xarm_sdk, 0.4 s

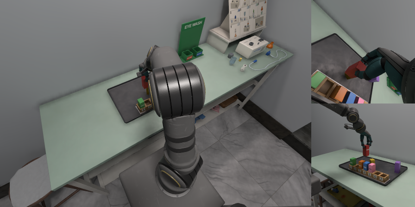R 495 -114 164, 0 0 -100, 100 -6 0, 22, tips 13 22 104, 18 55 105, 3 56 105. Base. Camera 3 120 666, 51 -31 -80, -52 -86 0
arm.set_servo_cartesian([495.1, -113.7, 163.6, -179.9, -0.2, 86.8])
arm.set_gripper_position(227)
arm.move_thumb(12.8, 21.6, 104.2)
arm.move_index(17.9, 55.4, 105.1)
arm.move_middle(3.3, 56.0, 105.0)
base.move(0.0, 0.0, 0.0)

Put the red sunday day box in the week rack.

arm.set_servo_cartesian([472.0, -185.3, 163.0, -179.8, -0.1, 52.0])
arm.set_gripper_position(74)
arm.move_thumb(13.7, 34.4, 100.6)
arm.move_index(17.5, 47.1, 102.8)
arm.move_middle(3.4, 51.6, 103.6)
base.move(-0.1, -0.1, 0.0)
